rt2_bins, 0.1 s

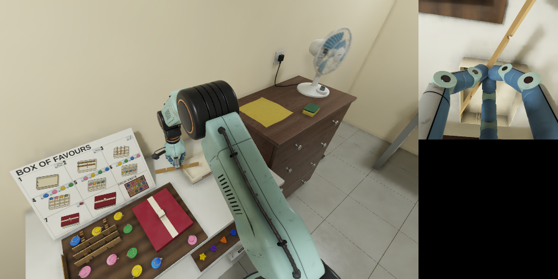R 593 -80 123, -1 0 -100, 92 -40 -1, 0, tips 0 -8 146, 6 4 146, -5 5 146. Base. Camera 39 157 779, 60 -46 -65, -60 -80 0

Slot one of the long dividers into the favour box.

0 128 128 128 128 128 128 243 128 128 128 128 128 128 128 128 128 133 124 126
